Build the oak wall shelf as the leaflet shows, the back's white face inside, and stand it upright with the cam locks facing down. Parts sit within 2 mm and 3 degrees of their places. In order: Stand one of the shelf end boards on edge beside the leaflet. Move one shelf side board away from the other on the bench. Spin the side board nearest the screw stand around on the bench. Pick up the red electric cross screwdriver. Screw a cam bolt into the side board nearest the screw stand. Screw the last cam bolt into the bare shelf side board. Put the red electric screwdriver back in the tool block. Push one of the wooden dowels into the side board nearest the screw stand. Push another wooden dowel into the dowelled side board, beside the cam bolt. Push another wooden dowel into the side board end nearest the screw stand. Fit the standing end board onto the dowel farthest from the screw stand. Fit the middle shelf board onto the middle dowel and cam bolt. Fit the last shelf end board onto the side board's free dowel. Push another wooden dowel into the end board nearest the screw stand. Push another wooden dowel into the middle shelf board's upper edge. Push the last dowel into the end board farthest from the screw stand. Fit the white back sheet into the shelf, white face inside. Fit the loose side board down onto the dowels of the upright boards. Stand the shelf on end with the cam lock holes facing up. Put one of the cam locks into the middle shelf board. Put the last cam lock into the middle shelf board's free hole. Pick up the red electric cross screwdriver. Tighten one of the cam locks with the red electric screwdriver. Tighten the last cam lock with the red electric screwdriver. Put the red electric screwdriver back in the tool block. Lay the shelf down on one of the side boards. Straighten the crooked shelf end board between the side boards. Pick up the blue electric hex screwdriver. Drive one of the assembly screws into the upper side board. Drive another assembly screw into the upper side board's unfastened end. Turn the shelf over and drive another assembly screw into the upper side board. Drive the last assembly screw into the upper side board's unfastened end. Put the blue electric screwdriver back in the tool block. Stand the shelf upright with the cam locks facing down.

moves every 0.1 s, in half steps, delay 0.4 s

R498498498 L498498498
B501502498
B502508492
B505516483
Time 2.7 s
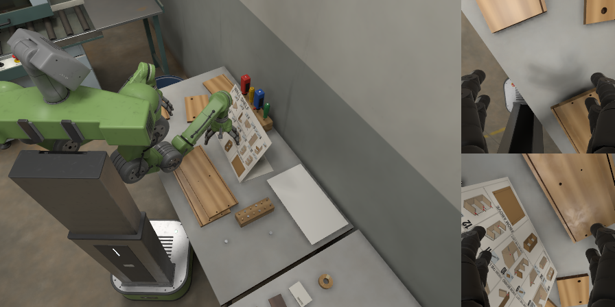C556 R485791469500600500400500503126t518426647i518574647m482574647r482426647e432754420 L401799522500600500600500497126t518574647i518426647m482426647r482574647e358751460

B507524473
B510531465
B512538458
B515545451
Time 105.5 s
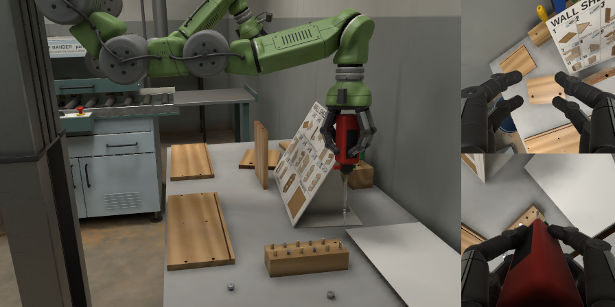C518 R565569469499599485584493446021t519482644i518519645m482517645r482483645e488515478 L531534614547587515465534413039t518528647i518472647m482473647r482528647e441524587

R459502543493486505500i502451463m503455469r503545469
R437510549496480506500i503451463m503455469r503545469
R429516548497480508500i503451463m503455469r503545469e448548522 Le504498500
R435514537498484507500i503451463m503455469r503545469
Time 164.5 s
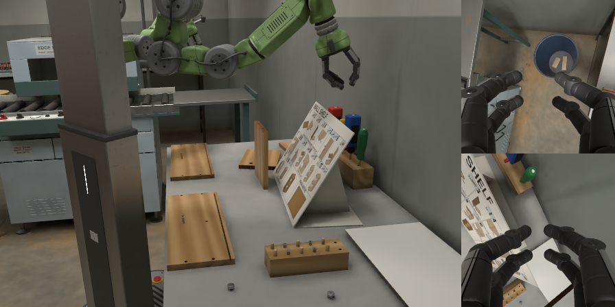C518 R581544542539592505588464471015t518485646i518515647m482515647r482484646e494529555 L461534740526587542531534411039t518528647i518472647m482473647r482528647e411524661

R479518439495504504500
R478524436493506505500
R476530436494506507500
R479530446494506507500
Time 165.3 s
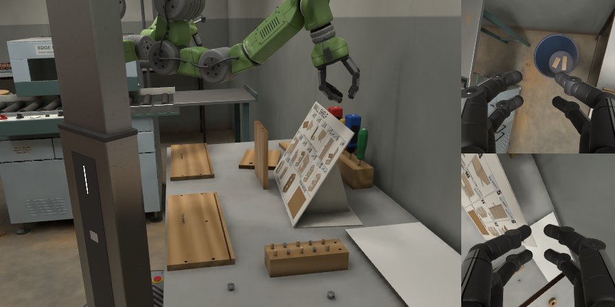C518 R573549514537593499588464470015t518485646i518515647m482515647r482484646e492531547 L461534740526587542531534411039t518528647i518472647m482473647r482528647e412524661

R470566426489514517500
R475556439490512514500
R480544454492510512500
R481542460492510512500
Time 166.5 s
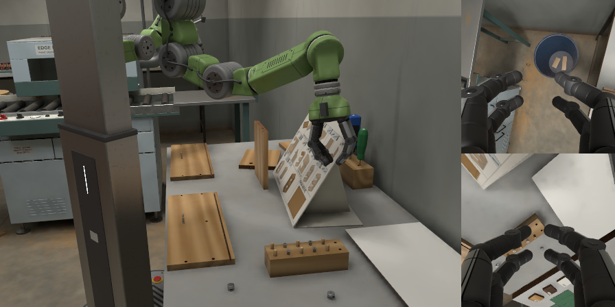C518 R559581479508597478588483455015t518485646i518515647m482515647r482484646e496541538 L462534740526587542531534411039t518528647i518472647m482473647r482528647e411524661

R471584445488516524500
R473578452489514521500
R479564461491512516500
R485536478493506509500
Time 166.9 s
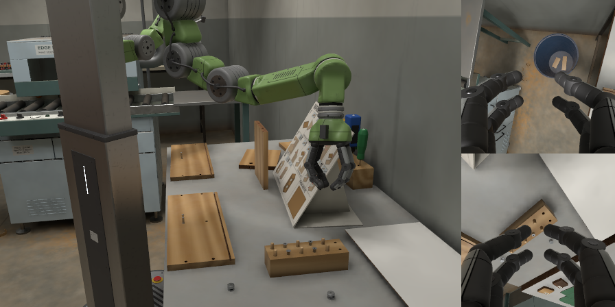C518 R555594470494596473585490448015t518485646i518515647m482515647r482484646e499542535 L461534740526587542531534411039t518528647i518472647m482473647r482528647e411524661

R493510494497502503500
hold
R498496501499500498500
R498500501
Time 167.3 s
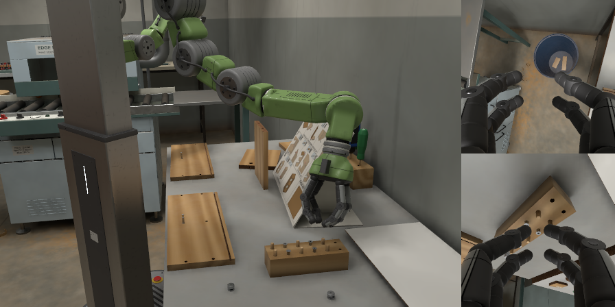C518 R549611459476592468580500439015t518485646i518515647m482515647r482484646e505542528 L462534740526587542531534411039t518528647i518472647m482473647r482528647e411524661

R499512498
R499522498
R497526499
R496526501
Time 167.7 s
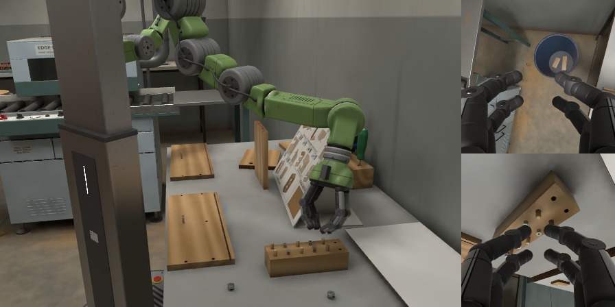C518 R548612458474591467579500439015t518485646i518515647m482515647r482484646e506542528 L461534740526587542531534411039t518528647i518472647m482473647r482528647e411524661

R498520501
R498512501
R496506501
hold
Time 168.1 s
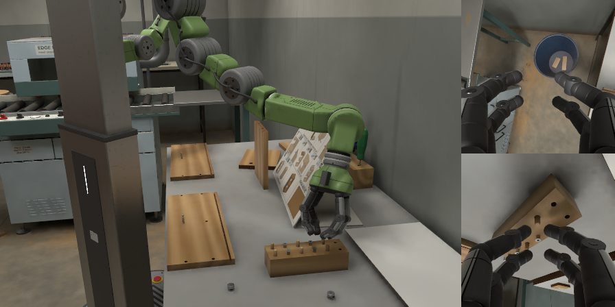C518 R549616458474591467579500439015t518485646i518515647m482515647r482484646e507542527 L462534740526587542531534411039t518528647i518472647m482473647r482528647e411524661

hold
R497500499t500501499i500497499m500497499r500502499
Rt500503499i500494498m500494498r500505498
R498498501
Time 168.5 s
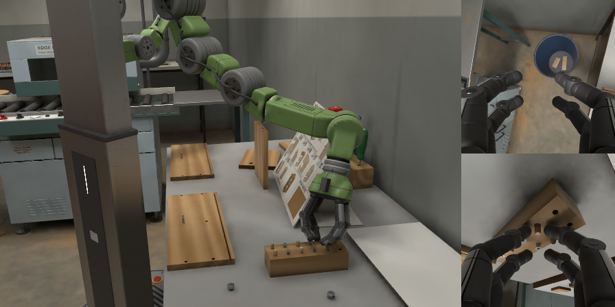C518 R549620458475591467579500439015t518485646i518515647m482515647r482484646e507543527 L461534740526587542531534411039t518528647i518472647m482473647r482528647e411524661

hold
Rt500501500
Rt500501500m500499500r500501500
R497498499i500499500
Rt500501500m500499500r500501500
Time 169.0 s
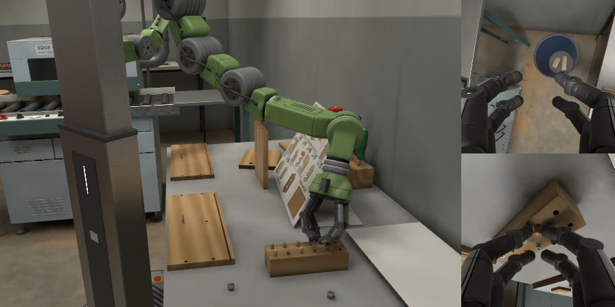C518 R549620458475591467579500439008t518487645i518511645m482510645r482488645e507543527 L462534740526587542531534411039t518528647i518472647m482473647r482528647e412524661

Ri500498500
Rt500502500m500499500r500501500
hold
Rm500499500r500501500
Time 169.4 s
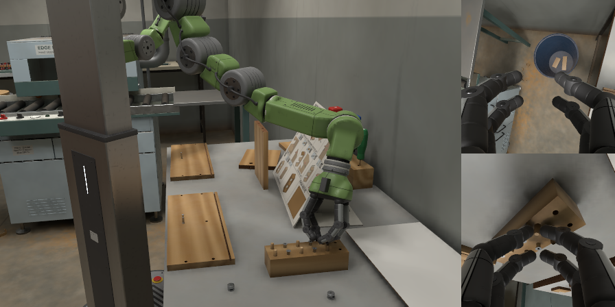C518 R549620458475591467579500439007t518488646i518510645m482509645r482489645e507543527 L462534740526587542531534411039t518528647i518472647m482473647r482528647e411524661

Rt500502499i500497499m500498500r500502500
hold
hold
hold
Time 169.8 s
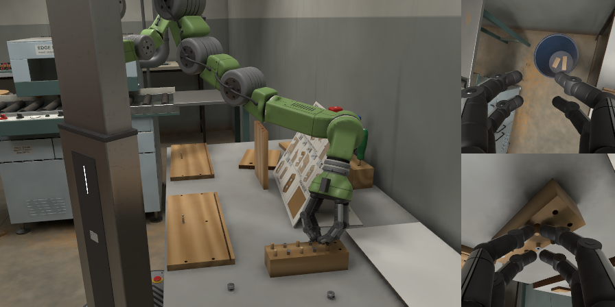C518 R549620458475591467579500439006t518488646i518510645m482508645r482490645e507543527 L462534740526587542531534411039t518528647i518472647m482473647r482528647e411524661

hold
hold
hold
hold
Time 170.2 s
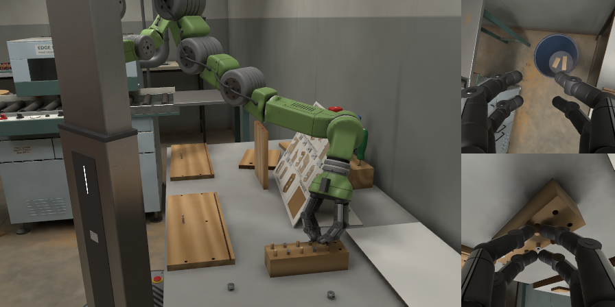C518 R549620458475591467579500439005t518489646i518510645m482507645r482492645e507543527 L462534740526587542531534411039t518528647i518472647m482473647r482528647e411524661

hold
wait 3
Ri500497499
hold
hold
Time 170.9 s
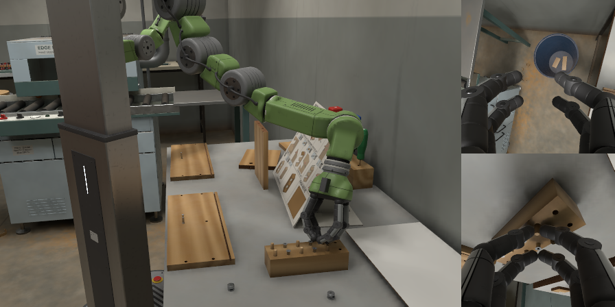C518 R549620458475591467579500439005t518489646i518510645m482507645r482492645e507543527 L462534740526587542531534411039t518528647i518472647m482473647r482528647e411524661

hold
R498488501
R498476501
R496472500
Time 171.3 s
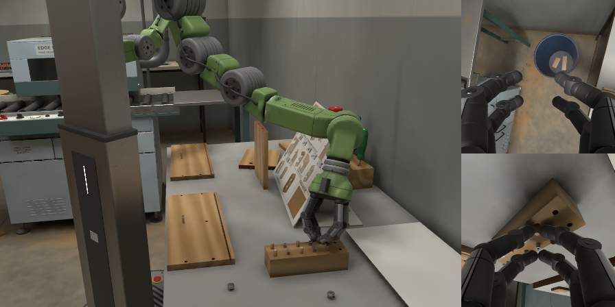C518 R549620458475591467579500439005t518489646i518509645m482507645r482492645e507543527 L462534740526587542531534411039t518528647i518472647m482473647r482528647e411524661

R496472500
R497464499
R498460501
R498472501
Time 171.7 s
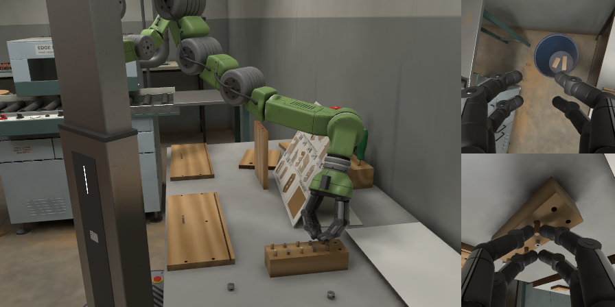C518 R549617458475591467579500439005t518489646i518509645m482507645r482492645e507543527 L462534740526587542531534411039t518528647i518472647m482473647r482528647e411524661

hold
hold
hold
hold
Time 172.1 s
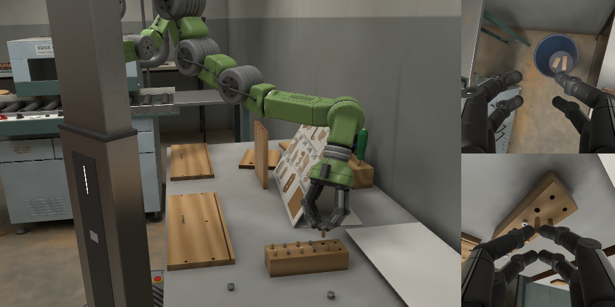C518 R549610458475591466579499439005t518489646i518509645m482507645r482492645e506542528 L462534740526587542531534411039t518528647i518472647m482473647r482528647e411524661

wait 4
R498500501 B500503500
B499513500
B498526500
B497539500
